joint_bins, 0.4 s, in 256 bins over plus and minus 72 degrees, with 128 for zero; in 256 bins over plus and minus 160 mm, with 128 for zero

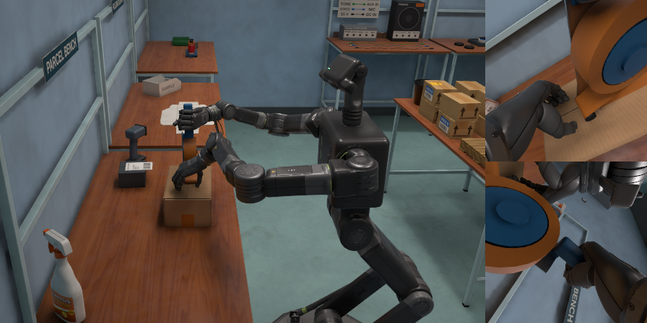R joints 51 56 -34 105 76 -24 -90, 617 -251 349, 100 -3 -4, 3 100 4, 0, tips 15 61 109, 21 43 81, 7 33 77, -8 27 69, -19 33 86. L joints 85 -1 -87 74 46 -73 85, 554 -147 142, 2 -20 -98, -100 -1 -2, 48, tips 15 -17 124, 21 -78 125, 4 -82 125, -12 -81 122, -28 -83 109. Torso joints 290. Base. Camera 447 1496 1012, -5 -90 -42, -100 4 3

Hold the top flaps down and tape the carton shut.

128 128 128 128 128 128 128 1 128 128 128 128 128 128 128 128 128 128 128 128 128 128 128 125 136 109 172 83 114 158 193 128 137 128 128 121 128 128 122 128 128 122 128 128 121 127 129 128 128 128
